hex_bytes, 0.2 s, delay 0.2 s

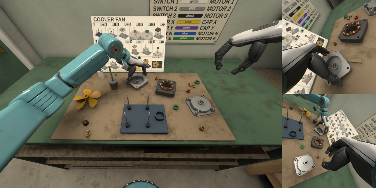R 288 196 294, 0 100 0, -70 0 71, 30, tips 15 24 124, 23 69 125, 6 69 125. L -21 351 432, 0 100 0, -71 0 -70, 96, tips 15 12 123, 24 -105 125, 6 -106 125. Base. Head 0 48. Camera 399, 0 74 67, 100 0 0

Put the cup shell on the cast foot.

800800800800800800AEE80080080080080080080080080080280081E800800800000800800800800800800800800800800800800800800
